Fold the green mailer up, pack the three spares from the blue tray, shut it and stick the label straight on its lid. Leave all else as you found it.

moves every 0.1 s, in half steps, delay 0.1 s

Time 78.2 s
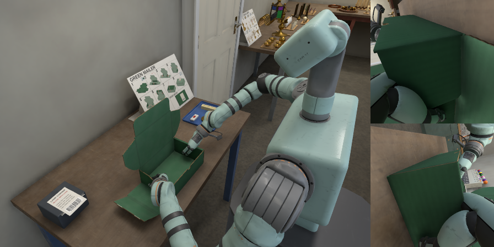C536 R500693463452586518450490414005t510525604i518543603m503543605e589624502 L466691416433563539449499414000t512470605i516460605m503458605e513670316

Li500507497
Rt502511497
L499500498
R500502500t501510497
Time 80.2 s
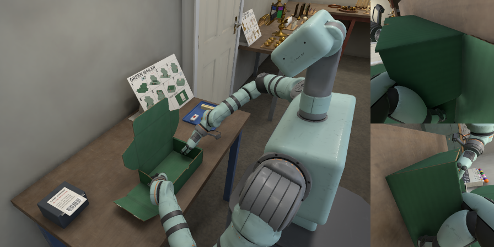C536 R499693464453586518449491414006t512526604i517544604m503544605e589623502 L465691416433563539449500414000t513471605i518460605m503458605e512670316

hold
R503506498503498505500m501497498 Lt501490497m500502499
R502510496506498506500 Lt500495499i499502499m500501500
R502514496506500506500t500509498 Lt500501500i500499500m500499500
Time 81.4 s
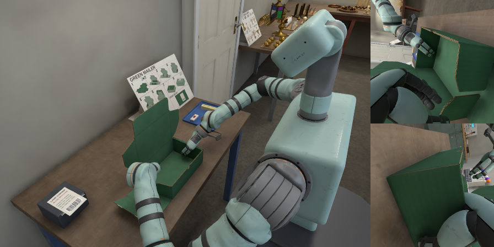C536 R499693464453585521449493414006t511524604i517543603m504543604e591627501 L463673407461586533444506418025t513482604i518444606m503444605e493657312

L446500414495504482500t500518500i500481499m500481500e491468453
L440514415497502492500t500512500e503478457
L438520416t500505500e506484462
L437524419t500499500e506488470
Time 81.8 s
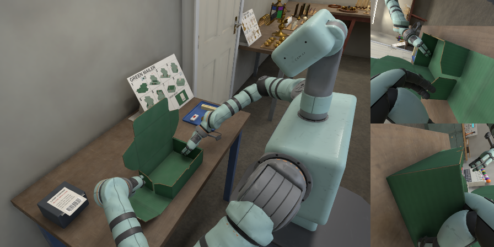C536 R499693463453585521449493414006t511524604i517543603m504543604e591626501 L452674388473591531442510419065t512501605i518424605m503424605e490649302

L438524421t500498500e503490479
L447528430t500499500
L458534446
L477546472
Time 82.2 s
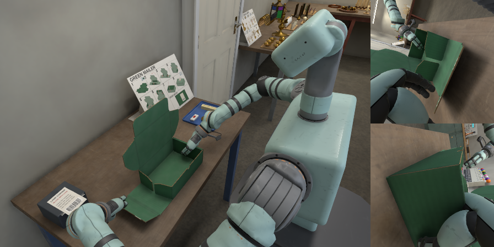C536 R499693463453585521449493414006t511524604i517543603m504543604e591627501 L439680372473591531442511419064t512500605i518423605m503422605e491647297

L494550494
L501532502
hold
hold
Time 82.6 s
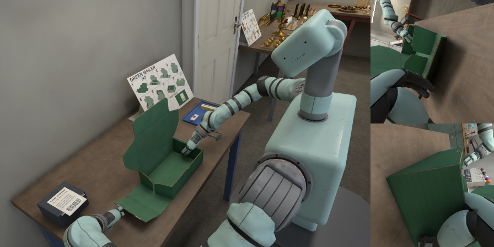C536 R499693463453585521449493414006t511524604i517543603m504543604e591627501 L437689370473591531442510419064t512500605i518423605m503422605e492650298

hold
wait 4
L498496501
hold
L501498502
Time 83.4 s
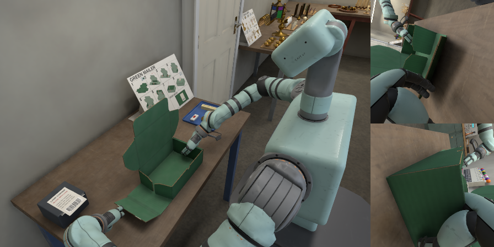C536 R499693463453585521449493414006t511524604i517543603m504543604e591627501 L437688370473591530443510419064t512500605i518423605m503422605e492650298

hold
L506504501499498498500
L513514498498498497500
L513518498496498498500
L507512500
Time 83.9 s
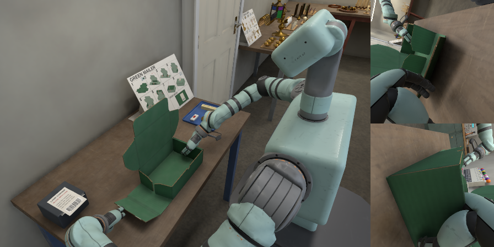C536 R499693463453585521449493414006t511524604i517543603m504543604e591627501 L438690369474592529443510418064t512500605i518423605m503422605e493650298

L507504507502500499500
L513498520
L516490528503502498500
L514482525507502496500
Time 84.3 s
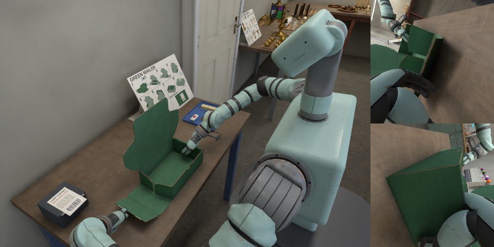C536 R499693463453585521449493414006t511524604i517543603m504543604e591627501 L440692371475592529444511418064t512500605i518423605m503423605e494651299

L513480523507504496500m501498500
L513480523507504496500
L509484518505502497500m501498500
Lm500498500
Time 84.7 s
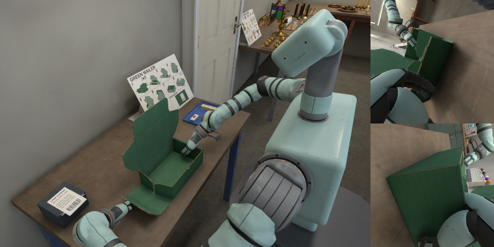C536 R499693463453585521449493414006t511524604i517543603m504543604e591627501 L443688376478591534442516420064t512500605i518422605m503423605e493652300

Lm500498500
hold
hold
L521512517502500499500
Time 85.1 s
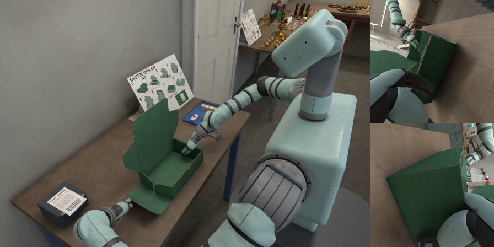C536 R499693463453585521449493414006t511524604i517543603m504543604e591627501 L443687377479591536442518420065t512500605i518422605m504421605e493652300

L538526532503502498500
L531528532505502497500
L516518525507504496500
L511492521513508491500
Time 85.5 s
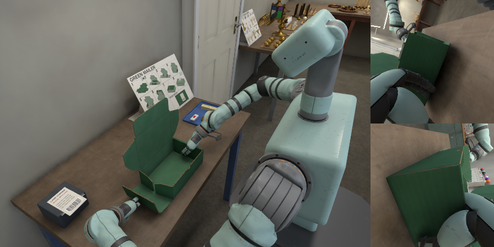C536 R499693463452585521449493414006t511525604i517543603m504543604e591627501 L449693382482590539442522422065t512500605i518422605m504421605e496655302

L512464526521510489500
L517450534517508489500
L523446542508504495500
L528452546503502498500
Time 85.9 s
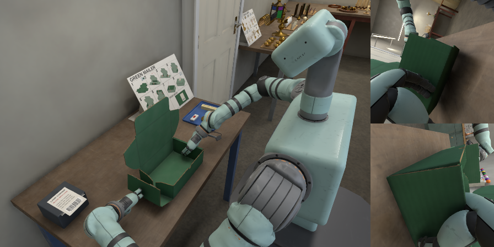C536 R499693463452585522449493414006t511525604i517543603m504543604e591627501 L452685389491586550439535429064t512500605i518423605m504423605e495656305

R501514502503498505500 L531462551i499499500m500497500
L532472553m500497500
L531478551
L530486550i500498500
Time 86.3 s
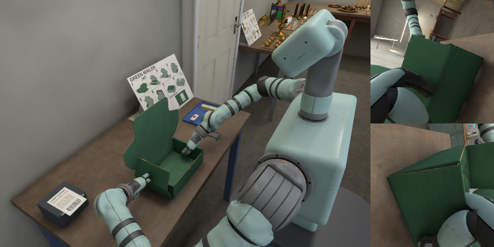C536 R499693463452585522449494414006t511524604i517543603m504543604e591627501 L459678400491586551439536429065t512500605i517423605m504421605e493656308

L530492550m500501500e504514531
L530496550i500497500
L533502550497498502500m500501500
L535516554495498503500i501482500
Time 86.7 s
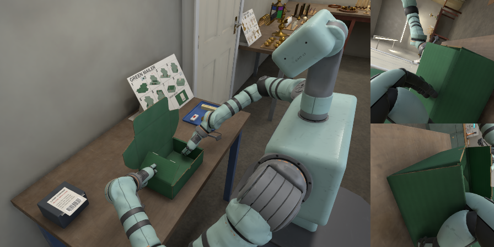C536 R499693463452585522449494414007t511523605i517542603m504542604e591627501 L465676409491586551439536429056t512500605i517439605m503423605e493658314

L536524555493498504500i501472500
R499514503 L535524542i502462500
L531522525i502453499
R499500503500500500500 L499500503500500500500t500498500i503447499m500504500
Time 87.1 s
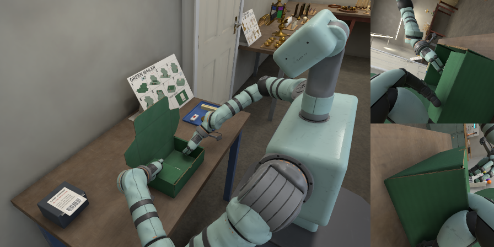C536 R499694464452585523450494414012t510517605i517542603m504541604e591627501 L470677416488587548439532427048t512499605i517455600m503422605e494659319

Lt500496500i504442497
Rm500499500 L496502505i503466493
Ri500499500m500496498 Lt500497500i500502500m500502500
Rt502510498m500495498 Lt500497500i498521506m500502500
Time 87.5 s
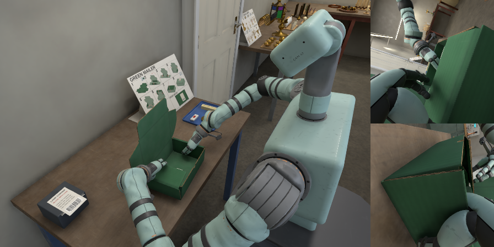C536 R499694465453585523449495414006t511524605i517542603m504543605e591626501 L470678417488587548439532427071t513497605i520402599m503425605e494660319

Lt500500499m500498500
Lt500497500i499510503m500501500
R501504502t503521492i500492496m501492496 L501500502502496499500t500498500
R501508502t506534484i499484491m501488493 L502500503505490497500t500500501m500499500
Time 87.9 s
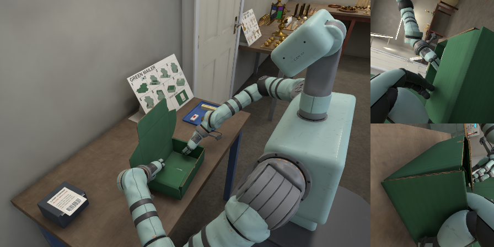C536 R499694465453585523449495414005t511524605i517542603m503543605e591626501 L470678416488587548440532427061t513496604i518420605m503425605e494659318

R502510503t507539478i499481488m501486491 L503500505508488495500t500503500i500502500m500497500
Rt507539478i498481488m500484490 L503502505508488495500t500503500m500496500
Rt507539478 L504504507505490497500t501503500
L505506511498492501500i500501500
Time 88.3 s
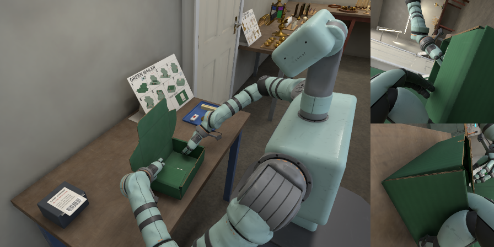C536 R499694465453585523449495414003t510526604i517540603m504542604e591626501 L470678417487585552447538424064t512499605i518422605m503423605e497662318

L508506512493494504500
L507506510493496504500t500499500
L504504507495498503500
hold
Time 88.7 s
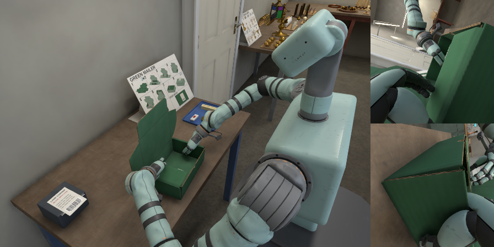C536 R499694465453585523449495414003t510526604i517540603m504542604e591626501 L471679419483586548450534421066t513500605i518422605m503422605e499663319

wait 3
L501500502t500498500
L500502500
hold
L501500502497500499500
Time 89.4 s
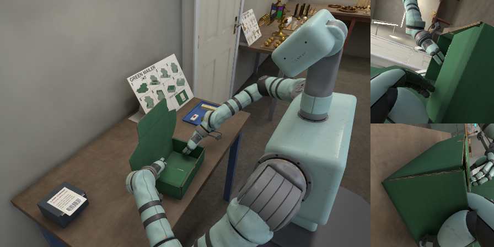C536 R499694465453585523449495414003t510526604i517540603m504542604e591626501 L471680419483586548450534420065t513500604i518422605m503422605e499663319

hold
L501498502500500500500
Li500504500m500503500
L503502498499500506500i500506500m500505500
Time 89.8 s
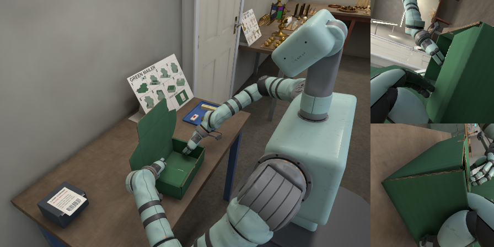C536 R499694465453585523449495414003t510526604i517540603m504542604e591626501 L471680419483587547450533420065t513499604i518422605m503422605e498663319

Rm501483489 L505506497497500509500m500505500
L504508495496498512500i500506500m500505500
L501510497494496513500i500506500m500505500
L499516498494496513500i500506500m500505500
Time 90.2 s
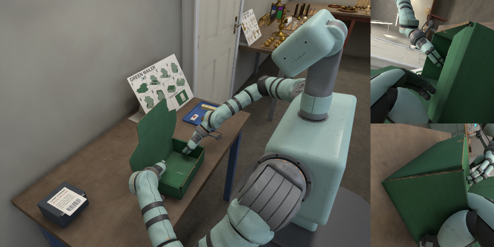C536 R499694465453585523449495414003t510526604i517540603m503542604e591626501 L471682418476586545448528419059t512499604i518427605m503428605e499664318

L499520498494494513500i500501500m500505500
L499524498492494513500m500505500
L499526498490494514500t500501500m500505500
L496526498491492515500t500492500i500506500m500503499
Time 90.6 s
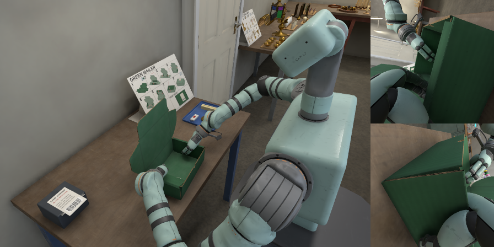C536 R499694465453585523449495414003t510526604i517540603m503542604e591626501 L471686417466585540449519416056t513499604i517428605m503433605e502665318

Rt508540477m501487492 L496520498492492513500m500502499
L498514497491492508500t500492500i500505500m500502499
L498510497490494507500t500494500i500506500m500503500
L498506497493496504500t500495500i500506500m500504500e507506507
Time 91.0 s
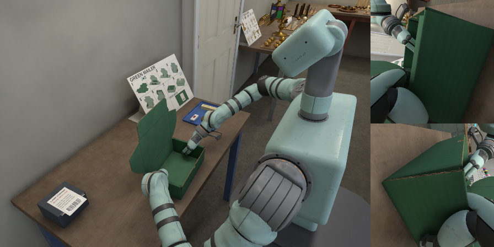C536 R499694465453585523449495414003t510526604i517540603m504542604e591626501 L470690416457585532453509412044t513491605i517432605m503436604e505667318

L497502495497496502500t500494500i500507500m500505500
L496500493500500500500t500493499i500508499m500506499
L496500493505504497500t500492499i500508499m500506500
L496500491509508496500t501491499i500509499m500507500
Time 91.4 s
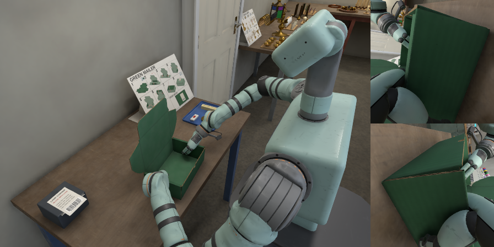C536 R499694465453585523449495414003t510526604i517541603m504543604e591626501 L469691415456585531454508412032t513484604i517438605m503440604e506668318

L496498491513510494500t501492499i500509499m500507499
L496498491514510493500t501491498i500509498m500508498
L496500491514510493500t500491498i500509498m500508498
L496500491514510493500t500492498i500510498m500508498
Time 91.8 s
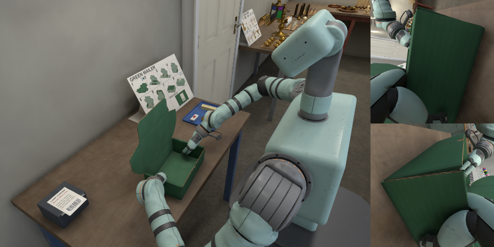C536 R499694465453585523449495414003t510526604i517541603m504543605e591626501 L469691414462583541448518416016t514474603i518444605m503445605e505666315

L493500490513508494500t500493498i500511497m500509498
L495500492509504496500t500493498i499512497m501509497
L495500492504502499500t501492497m501509497
Lt501490497i499512497
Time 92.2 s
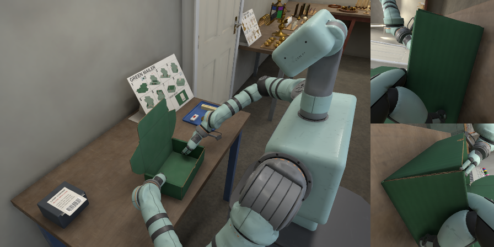C536 R499694465453585523449495414003t510527604i518541603m504543605e591627501 L469691414467581548446525420013t514472602i517446605m503447605e505666313

Lt501489496i500513496m500509497
L496502493498500501500
L501508497478488507500t501488495i500514495m500510496
L503514501467478508500t501487496i499515495
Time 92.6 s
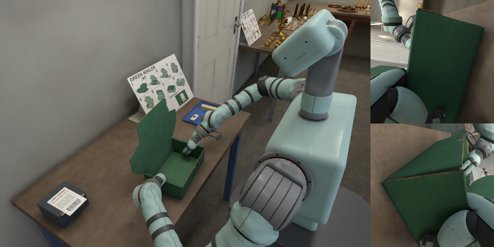C536 R499694465453585523449495414003t510527604i517541603m504543605e591627501 L469691414465583543448521417012t514471602i518446605m503447606e505666313

L500510500482488498500t501487495i499516494m501511495
L495504496502504484500t503485494
L493504493513512477500t504484493
L494502494516512477500t504483493i500514495
